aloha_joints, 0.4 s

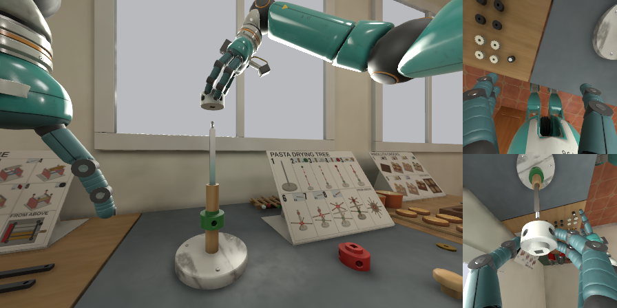R joints 99 66 -47 78 -70 96 71, 526 -200 393, 22 46 -86, -89 46 2, 50, tips 0 -36 145, 12 30 146, -12 32 146. L joints 101 47 -70 102 -78 93 -13, 418 64 192, 0 0 -100, 0 -100 0, 126, tips 0 75 145, 12 -74 147, -12 -74 147. Torso joints 484. Base. Head -31 0. Camera 186 -46 253, 86 -51 0, -51 -86 0
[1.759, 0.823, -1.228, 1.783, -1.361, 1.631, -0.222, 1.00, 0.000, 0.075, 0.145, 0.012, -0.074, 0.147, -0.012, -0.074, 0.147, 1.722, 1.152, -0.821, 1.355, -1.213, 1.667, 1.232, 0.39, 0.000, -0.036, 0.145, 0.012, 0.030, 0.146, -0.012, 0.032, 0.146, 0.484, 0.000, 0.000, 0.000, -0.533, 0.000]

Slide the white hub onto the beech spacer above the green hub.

[1.759, 0.823, -1.228, 1.783, -1.361, 1.631, -0.222, 1.00, 0.000, 0.075, 0.145, 0.012, -0.074, 0.147, -0.012, -0.074, 0.147, 1.661, 1.169, -0.824, 1.421, -1.223, 1.617, 1.239, 0.28, 0.000, -0.012, 0.139, 0.012, 0.012, 0.141, -0.012, 0.012, 0.142, 0.484, 0.000, 0.000, 0.000, -0.533, 0.000]
